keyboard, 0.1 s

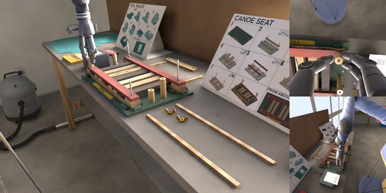R -280 330 1138, 0 100 -1, -50 0 86, 22, tips 0 -22 177, 15 22 178, -15 22 178. Base. Camera 1244, -3 43 90, 100 8 0

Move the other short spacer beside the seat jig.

> x9 thumb 0 2 0 index 0 -1 0 middle 0 -2 0
